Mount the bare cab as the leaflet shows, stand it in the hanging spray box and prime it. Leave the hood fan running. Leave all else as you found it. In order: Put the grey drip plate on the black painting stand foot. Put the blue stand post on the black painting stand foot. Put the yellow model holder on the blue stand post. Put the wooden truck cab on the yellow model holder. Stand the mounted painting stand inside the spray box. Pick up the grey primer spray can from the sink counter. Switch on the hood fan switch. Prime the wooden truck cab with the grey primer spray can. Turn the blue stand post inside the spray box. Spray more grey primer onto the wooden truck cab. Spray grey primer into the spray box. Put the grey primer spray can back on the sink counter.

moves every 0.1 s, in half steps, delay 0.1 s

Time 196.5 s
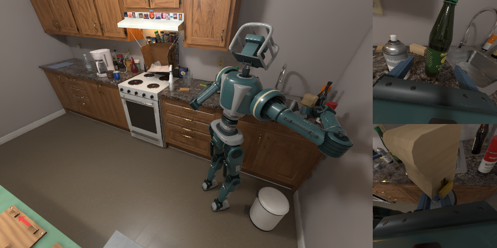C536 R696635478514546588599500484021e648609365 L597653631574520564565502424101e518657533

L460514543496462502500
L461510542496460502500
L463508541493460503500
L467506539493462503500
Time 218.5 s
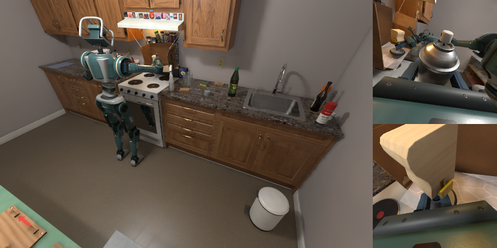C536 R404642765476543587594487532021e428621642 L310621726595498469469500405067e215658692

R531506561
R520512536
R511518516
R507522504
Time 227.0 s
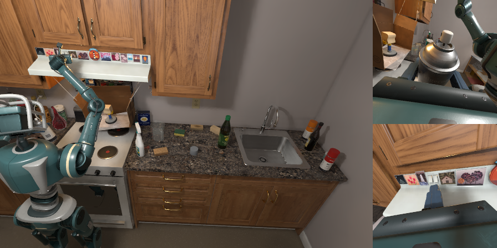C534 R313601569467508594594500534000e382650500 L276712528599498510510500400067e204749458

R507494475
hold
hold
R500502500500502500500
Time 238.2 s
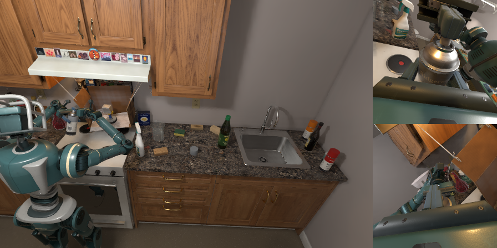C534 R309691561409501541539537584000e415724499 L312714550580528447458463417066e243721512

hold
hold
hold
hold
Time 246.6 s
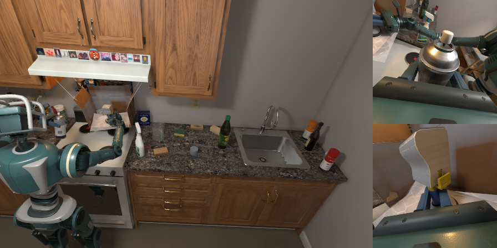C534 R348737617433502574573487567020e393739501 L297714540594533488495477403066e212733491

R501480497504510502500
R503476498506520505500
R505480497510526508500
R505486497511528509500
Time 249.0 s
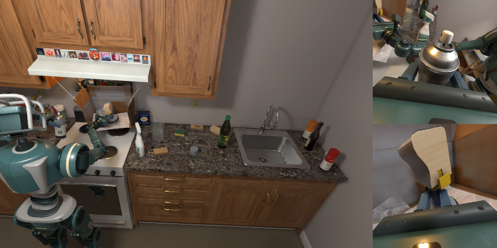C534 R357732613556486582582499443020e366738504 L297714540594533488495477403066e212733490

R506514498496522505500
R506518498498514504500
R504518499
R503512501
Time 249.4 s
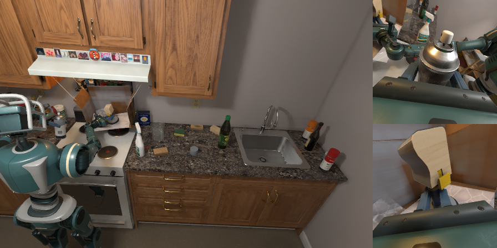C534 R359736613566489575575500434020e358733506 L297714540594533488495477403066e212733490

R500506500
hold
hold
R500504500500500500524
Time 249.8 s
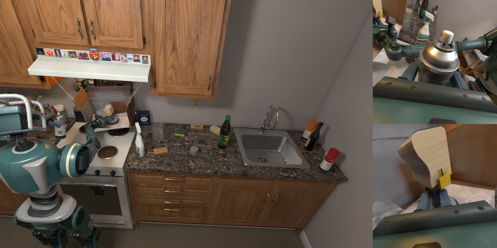C534 R359736613566489575575500434020e357732506 L297714540594533488495477403066e212733490

hold
hold
hold
R502500499
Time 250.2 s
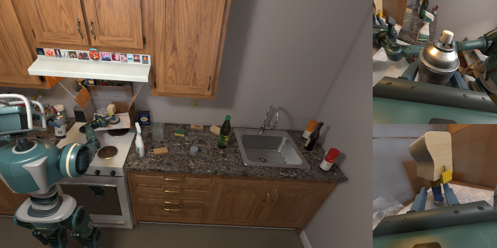C534 R358737613566489575575500434044e357732506 L297714540594533488495477403066e212733490

hold
hold
hold
hold
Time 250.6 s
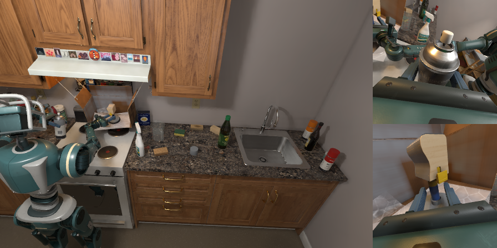C534 R359737613566489575575500434044e357732506 L297714540594533488495477403066e212733490

R497500495499494498500
R493498490499484498500
R490494482499474498500
R489492476499468496500
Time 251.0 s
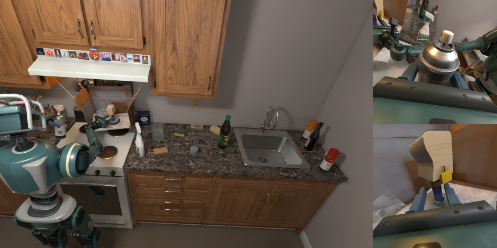C534 R358737612560490580580499440044e362737504 L297714540594533488495477403066e212733490

R487492470498464494500
R488494469498462494500
R493494468501462494500
R496494469501464494500
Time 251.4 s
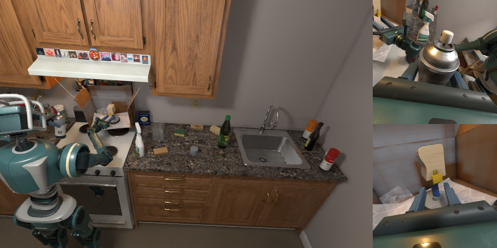C534 R355735606537489592593495463044e378749496 L297714540594533488495477403066e212733490

R500496471499464496500
R505496475499462496500
R507498478499462496500
R508500480499462496500
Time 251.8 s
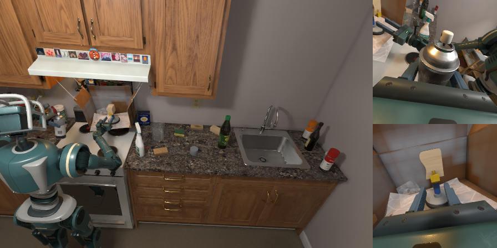C534 R356735600510488599599492489044e395752488 L297714540594533488495477403066e212733490

R509500482498464497500
R510500483498464497500
R511500485498464497500
R510502483498462497500
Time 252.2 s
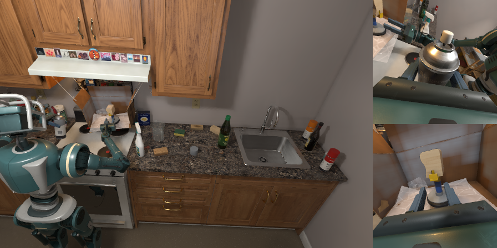C534 R358735597483490598598490516044e411749483 L297714540594533488495477403066e212733490

R510500483497462495500
R510500483497464495500
R509500482497464495500
R511502480495462496500
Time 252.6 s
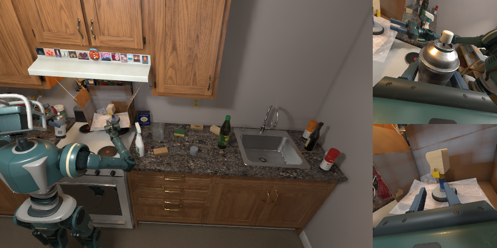C534 R360735593457493590590487542044e422742479 L297714540594533488495477403066e212733490

R510500479496462498500
R510500479498464497500 L503498501
R509500477497464495500 L521498502500496500500
R513492474495466496494 L545498505499492498500
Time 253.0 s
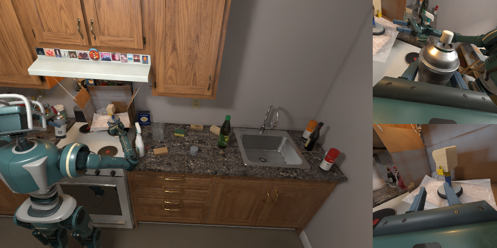C534 R362735588432497573573486567044e427737477 L298714541594533489496477403066e213733491

R524480464491474497500 L573498511496488498500
R535462459487486495487 L591496513496484498500
R545446452481494494500 L601496513496482498500
R549436447478500493493 L601496513496482498500
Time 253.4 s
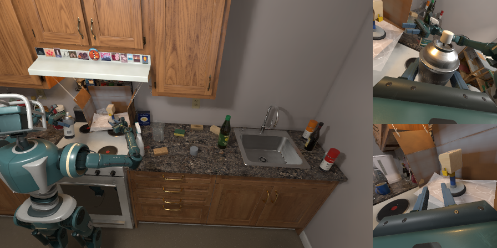C534 R369727579423506564563491577031e437725473 L317714543595532498506475404066e221734496

R552434445478500493500 L601496513495482496500
R552432445478500493493 L602496515497482495500e562504530
R553432447478500493500 L602498515498482497500e566502530
R555430445478502493493 L602496515496480498500e568496528
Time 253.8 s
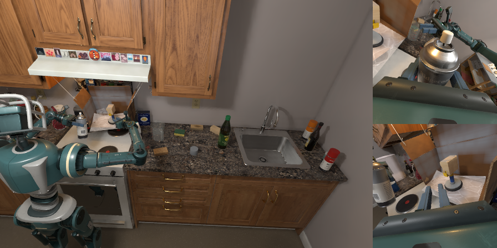C534 R379715569424518562563499577017e445712465 L336714546595530507516472405066e230735501

R554432444478500493500 L602496515496480498500
R554432444478500493496 L602496515496482498500
R552432445478500493500 L601498516495482496500
R551432448478500493495 L601496516495480496500
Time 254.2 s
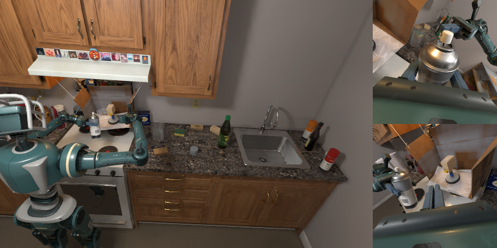C534 R390700557426532559564508576003e449701454 L358714549594529519528469409066e245733507

R543446456482500495500 L602496515496480498500
R531460467488500496500 L602496515496482498500
R518480483 L601498516495482496500
R504492495 L595498515495482496500
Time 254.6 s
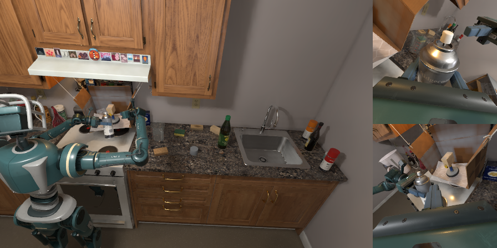C534 R399690549427541555565515575000e450697450 L382714553591528532541465416066e270730509

L578496512496484498500
R497500499500500500500 L559498508497488499500e554478494
L529498504
L507498503
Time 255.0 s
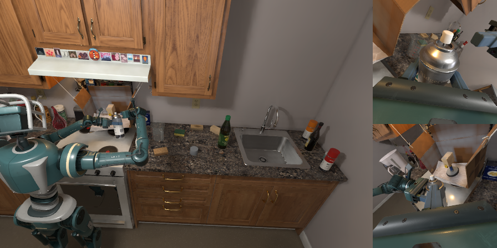C534 R399690548427541555565515575000e450697450 L395714554588528538547463420066e281727507

hold
hold
hold
hold
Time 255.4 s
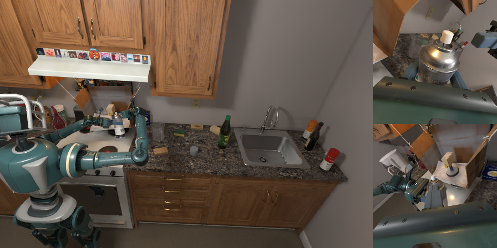C534 R398690548427541555565515575000e450697450 L395714555588528539547463420066e282726507

hold
hold
hold
hold
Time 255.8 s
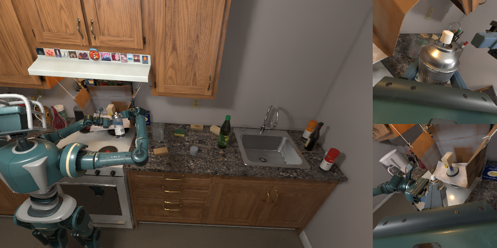C534 R398690549427541555565515575000e450697450 L395714555588528539547463420066e282726507

hold
hold
hold
hold
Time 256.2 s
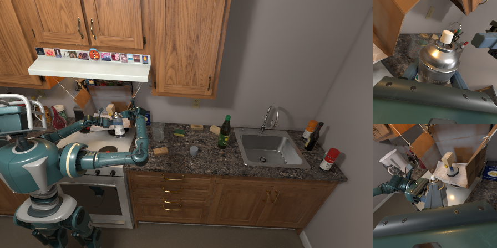C534 R398690549427541555565515575000e450697450 L395714555588528539547463420066e282726507

hold
hold
hold
hold
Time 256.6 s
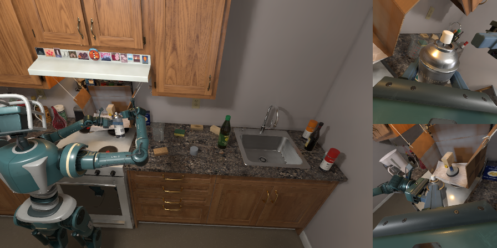C534 R398690549427541555565515575000e450697450 L395714555588528539547463420066e282726507

hold
hold
hold
hold
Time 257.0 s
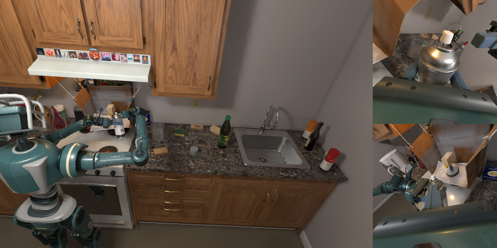C534 R398690549427541555565515575000e450697450 L395714555588528539547463420066e282726507

hold
hold
hold
hold
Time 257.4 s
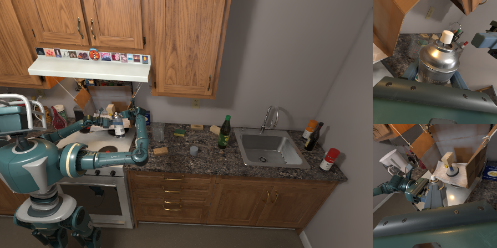C534 R398690549427541555565515575000e450697450 L395714555588528539547463420066e282726507

hold
hold
hold
hold
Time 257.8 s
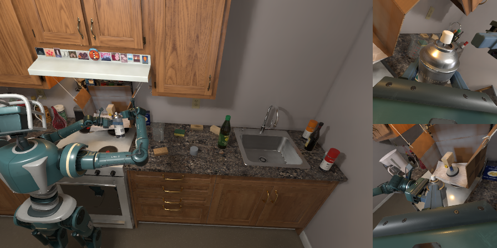C534 R398690549427541555565515575000e450697450 L395714555588528539547463420066e282726507

hold
hold
hold
hold
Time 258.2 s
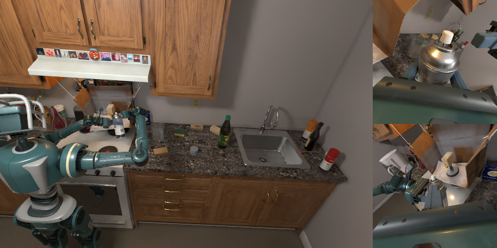C534 R398690549427541555565515575000e450697450 L395714555588528539547463420066e282726507

hold
hold
hold
hold
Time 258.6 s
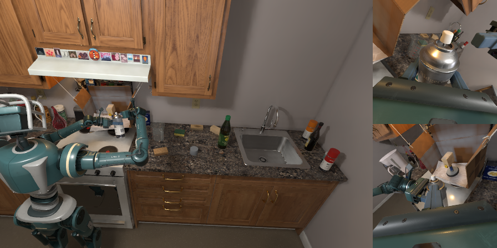C534 R398690549427541555565515575000e450697450 L395714555588528539547463420066e282726507

R488496511
R473492521
R458486534
R450486540499500503500
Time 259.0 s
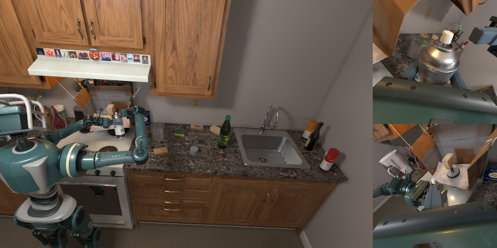C534 R393688553427541555564515575000e449698456 L395714555588528539547463420066e282726507

R448498541
R455514533
R469520522
R481524508
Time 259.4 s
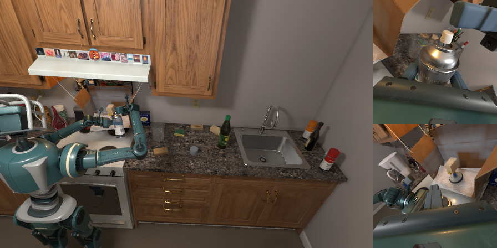C534 R385689559426540554564516575000e446699464 L395714555588528539547463420066e282726507

R494526499
R502524492
R503524491
R503522491
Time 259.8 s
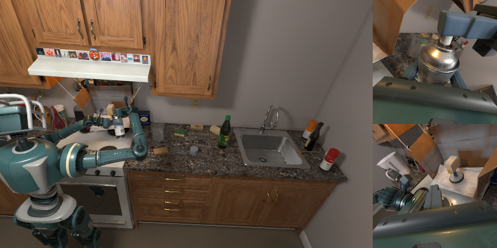C534 R383693560426539555564516575000e447700463 L395715554588529539547463420066e282727507

R503518493
R501516494
hold
hold
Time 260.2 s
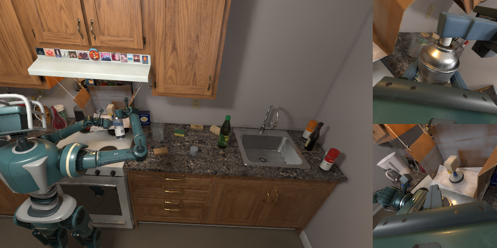C534 R384694559426538556565515575000e447701462 L395716554588529539547463420066e282727507

hold
hold
hold
hold
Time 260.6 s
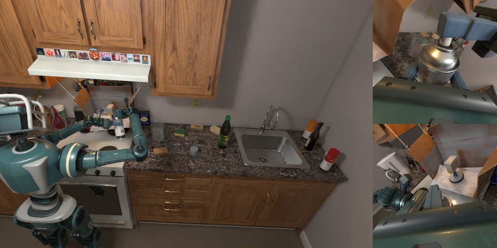C534 R384694559426538556565515575000e447701462 L395716554588529539547463420066e282727507

hold
hold
hold
hold
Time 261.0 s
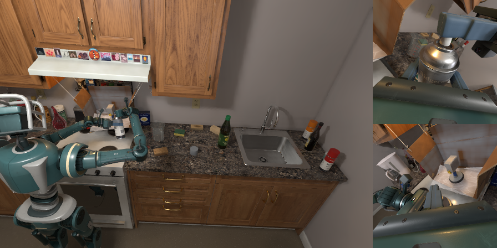C534 R384694559426538556565515575000e447701462 L395716554588529539547463420066e282727507

hold
hold
hold
hold
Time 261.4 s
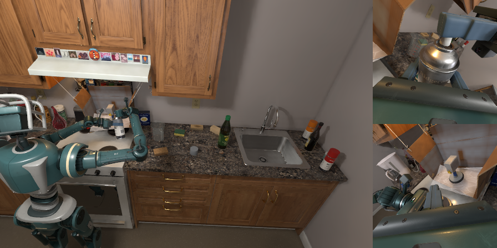C534 R384694559426538556565515575000e447701462 L395716554588529539547463420066e282727507

hold
hold
hold
hold
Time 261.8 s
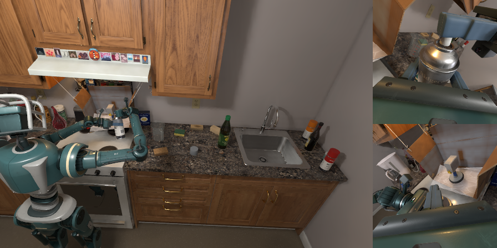C534 R384694559426538556565515575000e447701462 L395716554588529539547463420066e282727507

hold
hold
hold
hold
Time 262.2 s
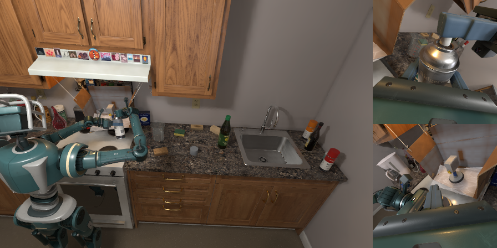C534 R384694559426538556565515575000e447701462 L395716554588529539547463420066e282727507

hold
hold
hold
hold
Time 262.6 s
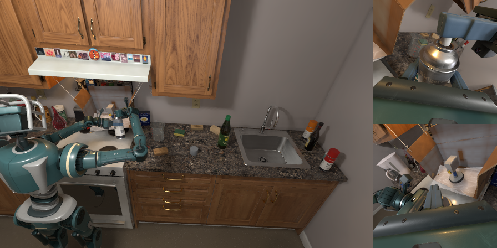C534 R384694559426538556565515575000e447701462 L395716554588529539547463420066e282727507

hold
hold
hold
R501512494
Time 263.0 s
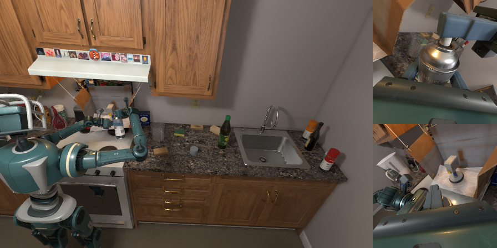C534 R384694559426538556565515575000e447701462 L395716554588529539547463420066e282727507

R499502498
R497492502e498488511
R495484506e494492516
R496480508e494496519
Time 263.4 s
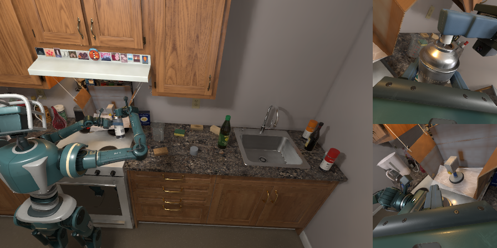C534 R383692560426539555564516575000e447700463 L395715555588528539547463420066e282727507

R497484507499500498500
hold
hold
hold
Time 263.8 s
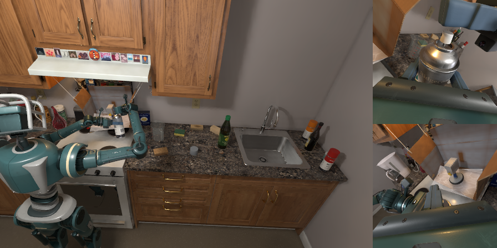C534 R383690561427541555564516575000e446699466 L395714555588528539547463420066e282726507

hold
hold
hold
hold
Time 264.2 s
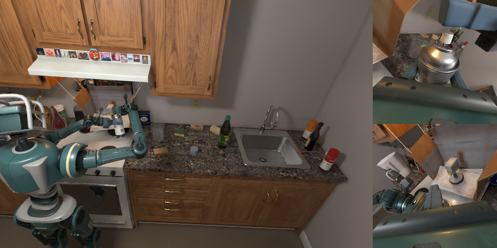C534 R383690561427540555564516575000e446699466 L395714555588528539547463420066e282726507

hold
hold
hold
hold
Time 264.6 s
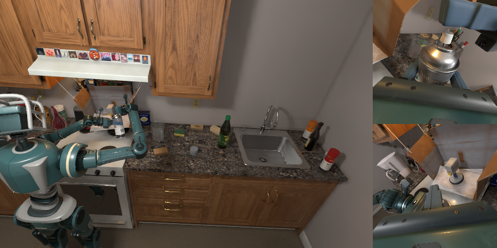C534 R383690561427540555564516575000e446699466 L395714555588528539547463420066e282726507

hold
hold
hold
hold
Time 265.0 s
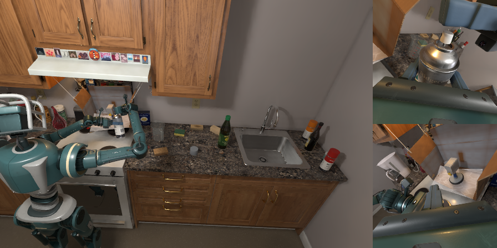C534 R383690561427540555564516575000e446699466 L395714555588528539547463420066e282726507

hold
hold
hold
hold
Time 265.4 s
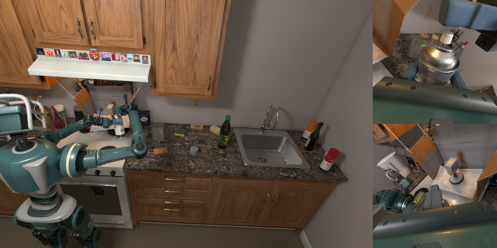C534 R383690561427540555564516575000e446699466 L395714555588528539547463420066e282726507

hold
hold
hold
hold
